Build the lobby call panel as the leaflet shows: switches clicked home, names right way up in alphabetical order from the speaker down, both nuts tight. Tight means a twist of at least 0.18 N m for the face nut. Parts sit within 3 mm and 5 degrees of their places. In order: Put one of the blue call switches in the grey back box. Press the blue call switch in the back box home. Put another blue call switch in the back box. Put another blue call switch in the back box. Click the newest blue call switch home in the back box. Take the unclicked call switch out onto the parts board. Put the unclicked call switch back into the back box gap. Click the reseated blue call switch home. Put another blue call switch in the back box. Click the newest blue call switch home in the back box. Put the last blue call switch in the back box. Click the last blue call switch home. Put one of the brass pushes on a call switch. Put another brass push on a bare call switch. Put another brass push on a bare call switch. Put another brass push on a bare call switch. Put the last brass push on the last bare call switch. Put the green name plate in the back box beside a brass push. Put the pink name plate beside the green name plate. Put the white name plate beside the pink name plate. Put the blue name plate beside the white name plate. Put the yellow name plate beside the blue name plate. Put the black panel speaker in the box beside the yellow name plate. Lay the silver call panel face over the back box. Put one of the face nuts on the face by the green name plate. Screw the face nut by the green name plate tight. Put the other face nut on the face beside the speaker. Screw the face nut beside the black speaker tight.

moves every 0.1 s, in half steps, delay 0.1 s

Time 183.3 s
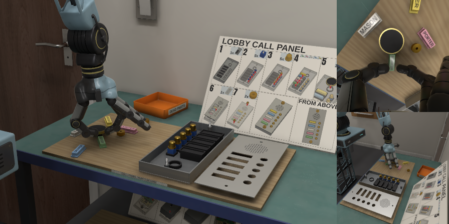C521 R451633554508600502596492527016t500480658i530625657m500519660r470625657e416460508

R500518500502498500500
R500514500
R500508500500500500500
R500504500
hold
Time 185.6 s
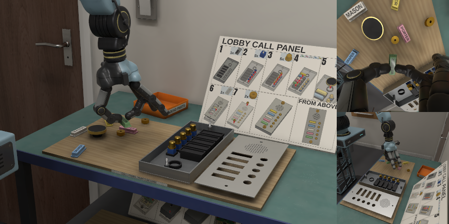C521 R470621555510599504588489546008t500483658i530607670m500514660r470613667e421457499

R616494507499468494500t500503499m500497499r500496502e569522486
R616500509501466494500e571526486
R614500509502466496500
R616500507502466496500i500499501r500497502
R614502507503466494500
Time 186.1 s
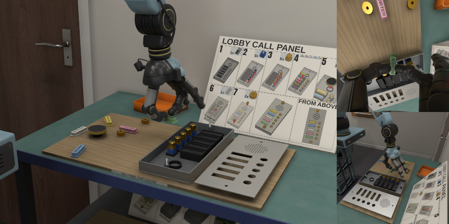C521 R501619556512599507568486572007t500483658i530606670m500514660r470608669e441463494

R605512506503468494500
R595520505504472496500
R575528505502478496500
R553532504502486496500
R527526503502492498500
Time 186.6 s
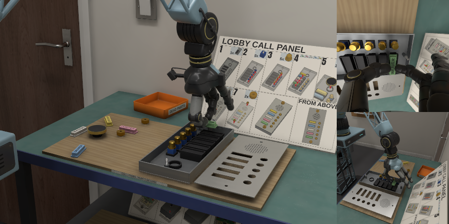C521 R525623557513599511548484586007t500483658i530605671m500514660r470606671e459474489

R512516501502496498500
R502508500
R498502502
hold
hold
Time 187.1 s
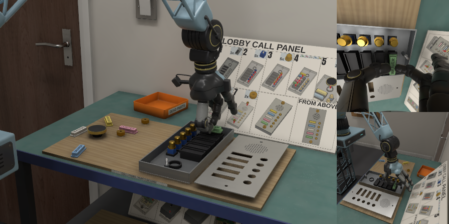C521 R529628557514598513544482588007t500483658i530605671m500514660r470606671e463477489

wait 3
R500502498502500500500
R502504498504500498500
R504504498504500498500
R502504500
R502504500
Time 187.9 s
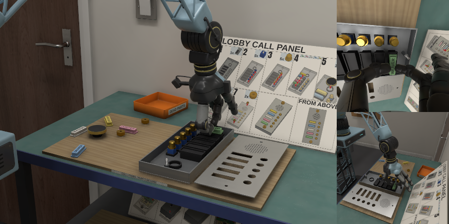C521 R530628557515598514544480588007t500483658i530605671m500514660r470606671e464477488

R502504500
hold
R498502502
R496500502
R496500502502500502500
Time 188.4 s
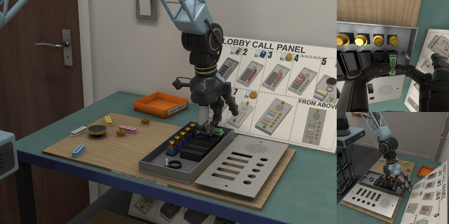C521 R530629557515598515544480587007t500483658i530605671m500514660r470606671e464478489

R500502500503500506500
R502504498505500511500
R502504498503500510500
R502502498499500506500
R500502500493500505500
